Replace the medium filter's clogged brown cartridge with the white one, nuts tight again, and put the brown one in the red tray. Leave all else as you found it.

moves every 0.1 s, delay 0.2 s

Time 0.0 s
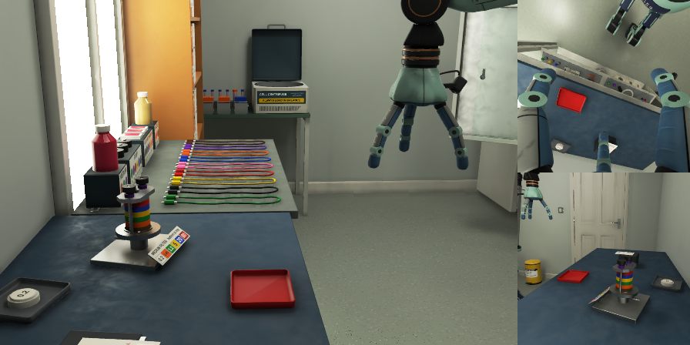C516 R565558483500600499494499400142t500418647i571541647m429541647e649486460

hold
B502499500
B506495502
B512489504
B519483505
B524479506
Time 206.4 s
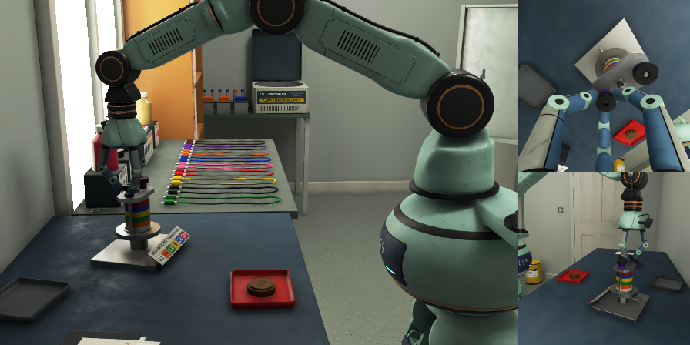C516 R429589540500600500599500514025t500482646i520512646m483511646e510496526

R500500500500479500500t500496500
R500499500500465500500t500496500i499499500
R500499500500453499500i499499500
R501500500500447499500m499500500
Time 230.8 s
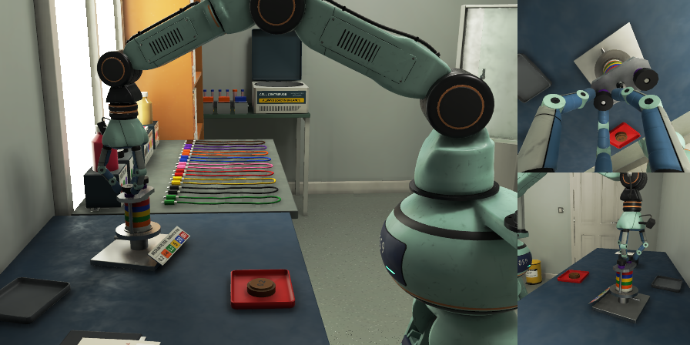C516 R429590541500600501596500528029t500477646i519511647m480511647e510496527

R499500500499448499500i501501500
R499500500500442499500t500499500
R500500500500442500500
R500500500500442500500i501500500
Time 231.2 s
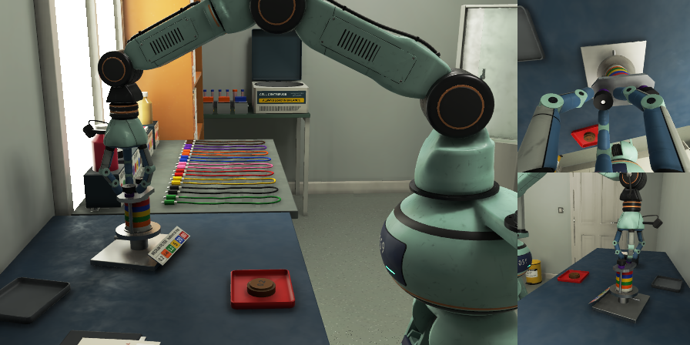C516 R429590541500600500566500575034t500475646i521512647m478513647e510496527

R500500500500441499500
R500500499500442499500
R500500500499441499500
R500500500499440499500
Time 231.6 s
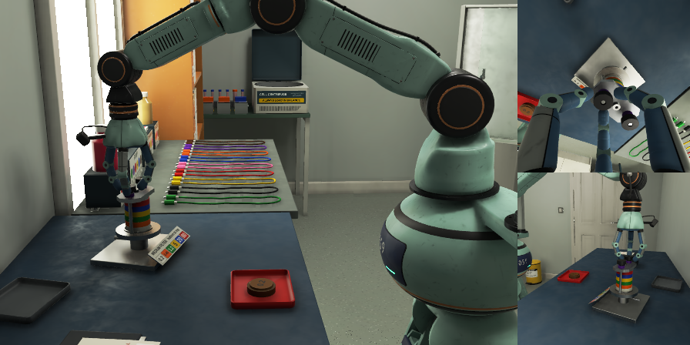C516 R429590541500600501484499599036t500474646i522513647m478513647e510496527

R500500500500442500500
R500500500500441500500
R500500500500442499500
R500500500500442499500
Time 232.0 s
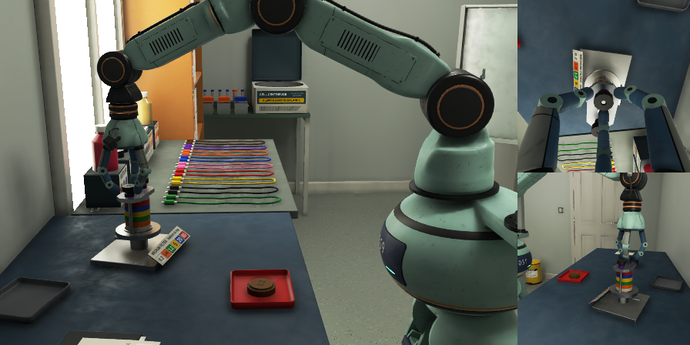C516 R429590540500600500419500559036t500474646i523513647m478513647e510496527

R500500500499441499500
R500500500499442499500
R500500500500442500500
R500500500500441500500
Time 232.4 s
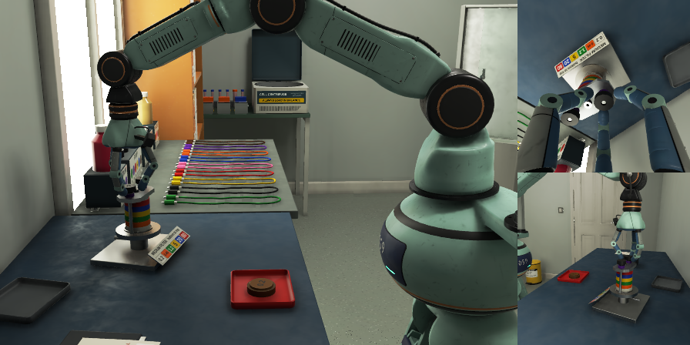C516 R429590540500600500407500463036t500474646i523513647m478513647e510496527

R500500500500442499500
R500500500500442499500
R500500500500442500500
R500500500500442500500
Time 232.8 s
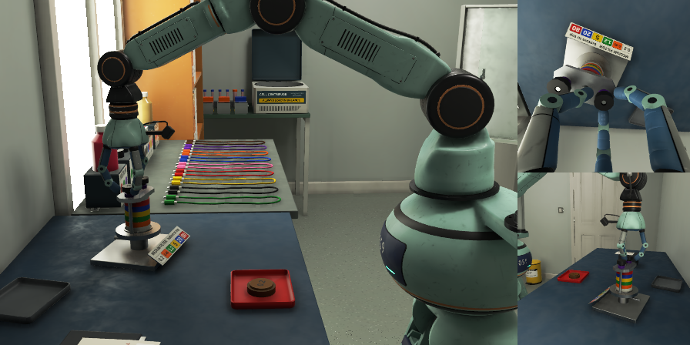C516 R429590541500600500470500404036t500474646i523513647m478513647e510496527

R500500500500442499500
R500500500500441499500
R500500500499446500500
R500500500499466500500
